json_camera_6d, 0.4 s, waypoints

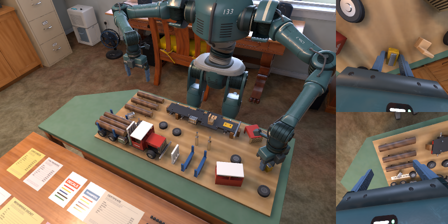R -155 -187 1154, 6 72 69, 87 30 -39, 110. L 408 220 911, 6 72 69, 93 -30 22, 38. Base. Camera 845, -6 -72 -69
{"right": {"position": [-0.155, -0.187, 1.154], "rotation": [0.488, -0.629, 0.606, 0.871, 0.301, -0.389], "gripper": 0.110}, "left": {"position": [0.408, 0.220, 0.911], "rotation": [-0.367, -0.628, 0.686, 0.928, -0.299, 0.223], "gripper": 0.038}, "base": [0.000, 0.000, 0.000]}

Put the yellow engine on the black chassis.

{"right": {"position": [-0.155, -0.187, 1.154], "rotation": [0.488, -0.629, 0.606, 0.871, 0.301, -0.389], "gripper": 0.110}, "left": {"position": [0.408, 0.220, 0.911], "rotation": [-0.367, -0.628, 0.686, 0.928, -0.299, 0.223], "gripper": 0.013}, "base": [0.000, 0.000, 0.000]}
